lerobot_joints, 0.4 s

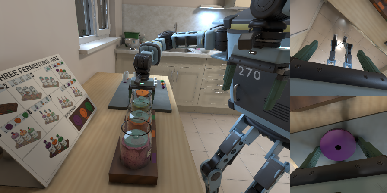R joints 101 65 -95 110 79 -76 -19, 446 -341 31, 1 0 -100, 92 -40 1, 103. L joints 132 35 -90 129 -71 89 -86, 336 107 244, 0 0 -100, 0 -100 0, 110. Torso joints 438. Base. Camera 725 355 396, -36 -84 -41, -93 37 5
{"right_j1.pos": 100.6, "right_j2.pos": 64.5, "right_j3.pos": -94.7, "right_j4.pos": 110.2, "right_j5.pos": 79.0, "right_j6.pos": -76.5, "right_j7.pos": -19.4, "right_grip.pos": 93, "left_j1.pos": 132.4, "left_j2.pos": 34.5, "left_j3.pos": -89.7, "left_j4.pos": 128.8, "left_j5.pos": -70.8, "left_j6.pos": 88.6, "left_j7.pos": -86.1, "left_grip.pos": 100, "t1.pos": 437.7, "forward.pos": 0.0, "left.pos": 0.0, "turn_left.pos": 0.0}

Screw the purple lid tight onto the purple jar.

{"right_j1.pos": 100.6, "right_j2.pos": 64.5, "right_j3.pos": -94.6, "right_j4.pos": 110.2, "right_j5.pos": 79.0, "right_j6.pos": -76.5, "right_j7.pos": -19.3, "right_grip.pos": 72, "left_j1.pos": 132.4, "left_j2.pos": 34.5, "left_j3.pos": -89.7, "left_j4.pos": 128.8, "left_j5.pos": -70.8, "left_j6.pos": 88.6, "left_j7.pos": -86.1, "left_grip.pos": 100, "t1.pos": 437.7, "forward.pos": 0.0, "left.pos": 0.0, "turn_left.pos": 0.0}
